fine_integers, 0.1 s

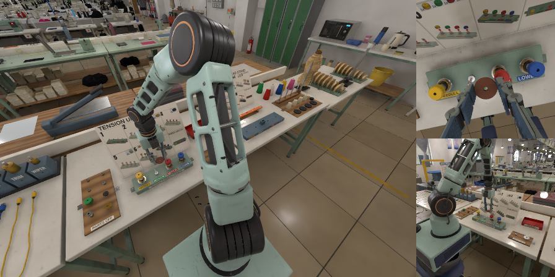R 486 44 140, 2 0 -100, 2 -100 0, 41. Base. Camera -13 90 725, 58 -39 -71, -56 -83 0
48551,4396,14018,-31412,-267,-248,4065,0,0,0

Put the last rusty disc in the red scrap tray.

48757,-997,14411,-31414,-362,-235,3803,-6,10,0
